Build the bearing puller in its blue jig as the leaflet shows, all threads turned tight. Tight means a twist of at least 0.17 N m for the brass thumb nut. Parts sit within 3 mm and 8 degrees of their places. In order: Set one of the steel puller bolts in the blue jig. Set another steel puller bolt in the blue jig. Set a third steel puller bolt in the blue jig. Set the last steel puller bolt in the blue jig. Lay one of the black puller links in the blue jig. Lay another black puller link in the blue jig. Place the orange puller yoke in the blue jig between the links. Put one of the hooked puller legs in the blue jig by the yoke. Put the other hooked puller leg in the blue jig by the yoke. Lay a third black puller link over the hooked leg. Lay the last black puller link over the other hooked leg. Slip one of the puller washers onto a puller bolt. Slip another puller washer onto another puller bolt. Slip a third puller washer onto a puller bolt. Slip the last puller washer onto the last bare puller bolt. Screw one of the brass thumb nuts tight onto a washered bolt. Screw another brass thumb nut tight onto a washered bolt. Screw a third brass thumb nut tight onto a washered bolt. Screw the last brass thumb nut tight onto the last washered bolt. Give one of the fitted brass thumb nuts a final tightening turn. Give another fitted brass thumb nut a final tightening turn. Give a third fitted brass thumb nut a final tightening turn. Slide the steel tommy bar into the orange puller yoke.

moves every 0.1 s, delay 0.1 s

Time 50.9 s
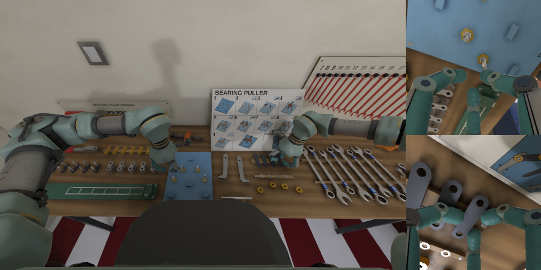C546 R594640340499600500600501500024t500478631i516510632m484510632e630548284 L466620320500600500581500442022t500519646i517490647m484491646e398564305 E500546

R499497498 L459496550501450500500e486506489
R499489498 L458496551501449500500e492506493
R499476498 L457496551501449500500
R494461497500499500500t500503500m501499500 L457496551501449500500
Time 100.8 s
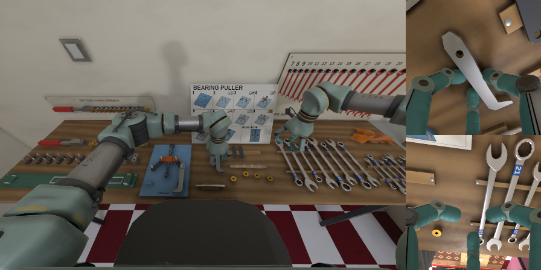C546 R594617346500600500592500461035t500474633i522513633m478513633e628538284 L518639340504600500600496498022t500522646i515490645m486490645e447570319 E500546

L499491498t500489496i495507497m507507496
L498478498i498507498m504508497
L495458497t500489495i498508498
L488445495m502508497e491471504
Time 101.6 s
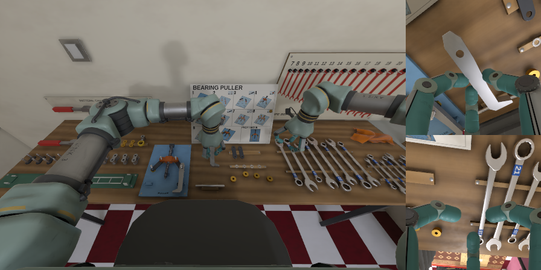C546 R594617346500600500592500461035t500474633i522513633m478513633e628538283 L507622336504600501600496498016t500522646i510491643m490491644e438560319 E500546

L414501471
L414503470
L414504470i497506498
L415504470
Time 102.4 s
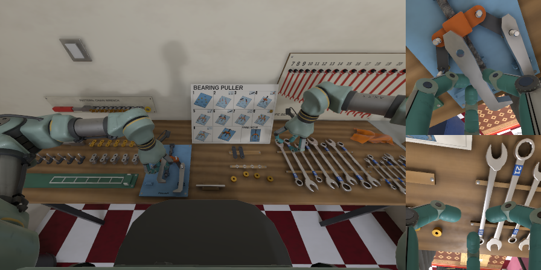C546 R595617346500600500592500461035t500474633i522513633m478513633e629538283 L455623319505600501600495500016t500522646i509491643m491491643e388559297 E500546

L464501487
hold
L494500497
hold
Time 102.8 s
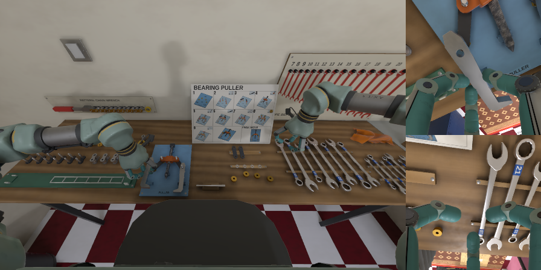C546 R595617346500600500592500461035t500474633i522513633m478513633e629538284 L443624315505600501600495500015t500522646i509491643m491491643e376558285 E500546

hold
hold
L500501498501500496500
L500503497502500492500
L500505497502500492500
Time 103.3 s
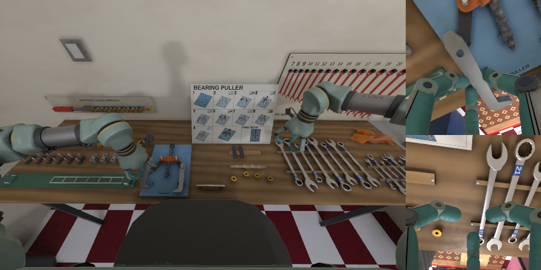C546 R595617346500600500592500461035t500474633i522513633m478513633e629538284 L443624315505600501600495500015t500522646i509491643m491491643e375558284 E500546

L500506497501500494500
L500507498
L500509499
L500512499
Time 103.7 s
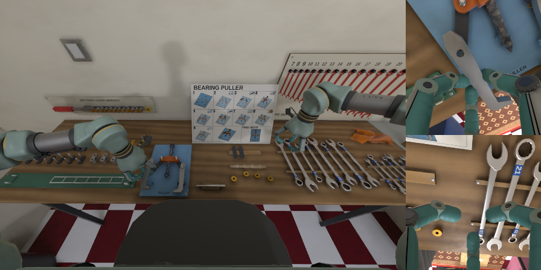C546 R595617346500600500592500461035t500474633i522513633m478513633e629538284 L443626315512599502599488500015t500522646i509491643m491491643e373560280 E500546

L500515499
L500517498
L500517498
L500515498
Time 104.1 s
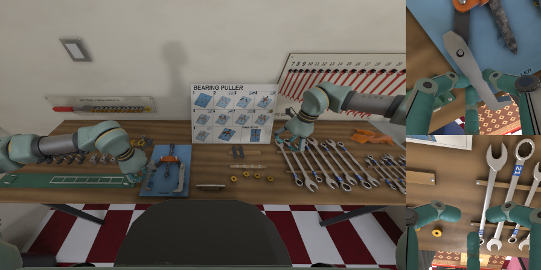C546 R595617346500600500592500461035t500474633i522513633m478513633e629538284 L443630315513599502599487500015t500522646i509491643m491491643e373563280 E500546

L500512498
hold
hold
L500501499
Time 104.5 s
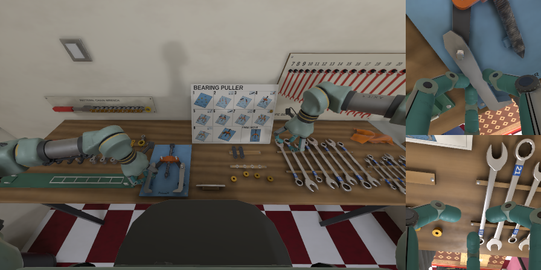C546 R595617346500600500592500461035t500474633i522513633m478513633e629538284 L443634315513599502599487500015t500522646i509491643m491491643e373565280 E500546

hold
hold
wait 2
R487501500500497500500 L500501498t500494498i498503499m502503499
R473502502500493500500 Lt500499500i500500501m500500501
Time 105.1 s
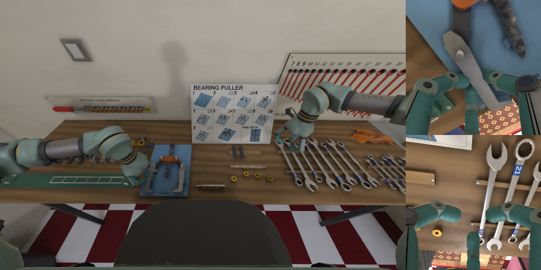C546 R595617346500600500592500461035t500474633i522513633m478513633e629538284 L443634315513599502599487500015t500522646i509491643m491491643e373565280 E500546

R453504504499488500500 Lt500502500i501499500m499499500
R438506506499484500500 L500498499500500501500t500503500i503499500m497499500
R427507507500481500500 L500488498499500504500t500504500i504498500m496499500
R422508508500479501500 L500475498499500508500m496499500
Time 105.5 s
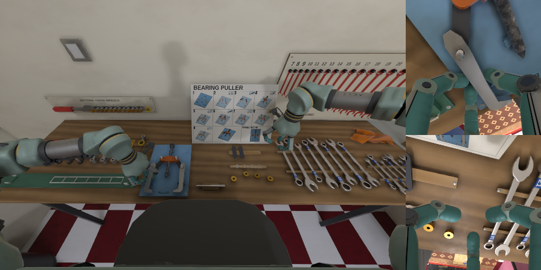C546 R581618348500600500596500473035t500474633i522513633m478513633e624538290 L443634315512599502599488500020t500525647i511490643m490490643e373565280 E500546

R423510508500479501500 L501464498498500510500t500501500i504498501m495498501
R428515507500480501500 L501460498498500510500i506499502m493498502
R446522504500485501500 L501469498499500508500i507499502m493498502
R465526502 L501482498i507499502m494499502
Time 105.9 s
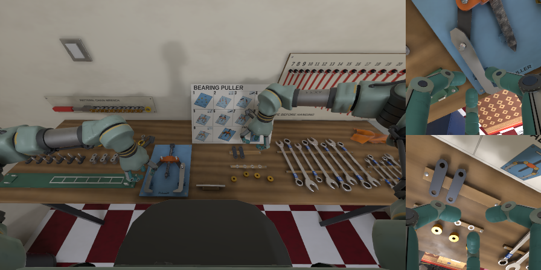C546 R557621351500600499600500495035t500474633i522513633m478513633e610538303 L443624315503600501600497500028t500526647i516488645m484488645e376559285 E500546

R483521500 Lm495499501
R493513499501498500500
hold
hold
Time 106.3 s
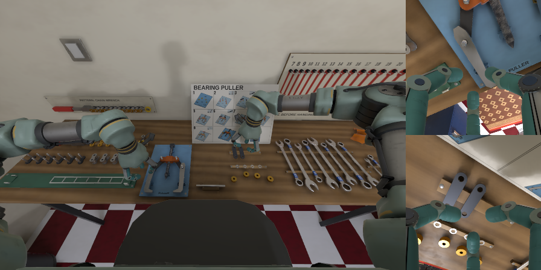C546 R551628351500600500600500501035t500474633i522513633m478513633e603543307 L443621314500600500600500500035t500526647i521487646m478487646e378556287 E500546

hold
R501500498
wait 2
R502500498 L501500499
R502499498
hold
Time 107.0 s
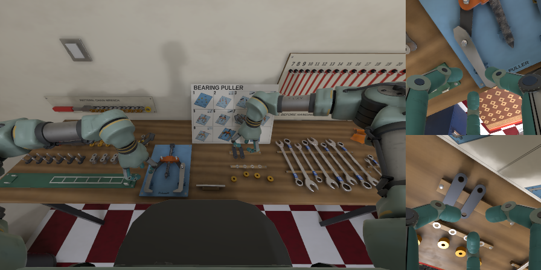C546 R551628351500600500600500501035t500474633i522513633m478513633e603543308 L443621314500600500600500500035t500526647i521487646m478487646e378556287 E500546

L501500499
R501500498
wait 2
R501512497
R501524497500501501500
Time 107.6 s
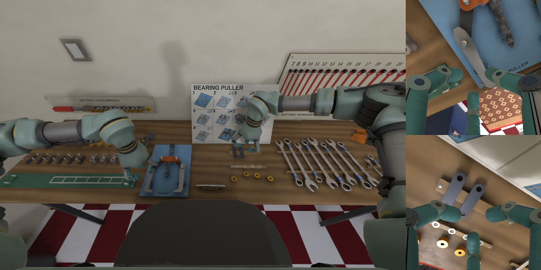C546 R552627351500600500600500501035t500474633i522513633m478513633e604543307 L443621315500600500600500500035t500526647i521487646m478487646e378556287 E500546

R501533497
R500534498
R500527499
R500519498
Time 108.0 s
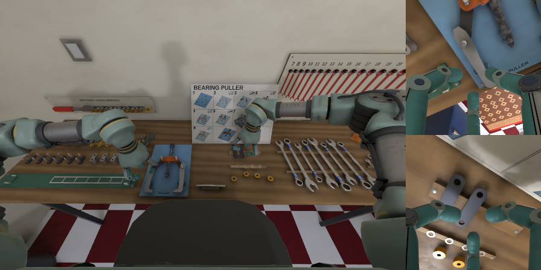C546 R552635351499600500600501500035t500474633i522513633m478513633e603548308 L443621315500600500600500500035t500526647i521487646m478487646e378556287 E500546

hold
hold
hold
hold
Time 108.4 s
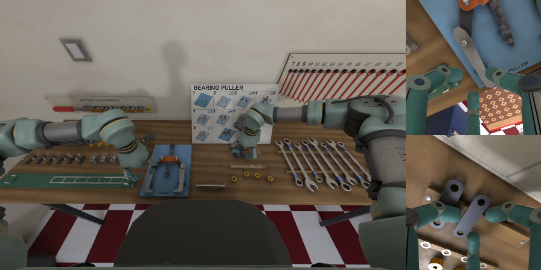C546 R551640351499600500600501500035t500475632i522513633m478513633e603551309 L443621315500600500600500500035t500526647i521487646m478487646e378556287 E500546

Li501500501m499500501
Lt500508502i508496503m493496503
Lt500526505i523487505m477487505
Rt500499502 Lt500544503i538478503m463479503
Lt500544498i540477498m460477498
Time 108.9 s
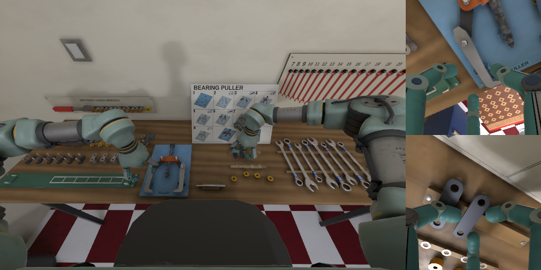C546 R551640351498600500600502500035t500475632i522513633m478513633e603551309 L443621315500600500600500500064t500541651i534480651m466480650e378556287 E500546

Lt500532495i530482495m470483495
Lt500517495
Lt500507498
Li503499499
